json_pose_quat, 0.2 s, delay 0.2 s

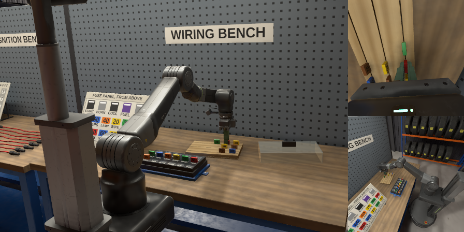R 793 -84 36, 0 0 -100, 99 17 0, 8. Base. Camera -799 -688 659, 84 47 -27, 47 -88 -6
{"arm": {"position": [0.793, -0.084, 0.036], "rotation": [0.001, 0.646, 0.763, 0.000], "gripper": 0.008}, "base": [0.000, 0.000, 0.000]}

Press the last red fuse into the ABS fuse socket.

{"arm": {"position": [0.787, -0.081, 0.088], "gripper": 0.000}}
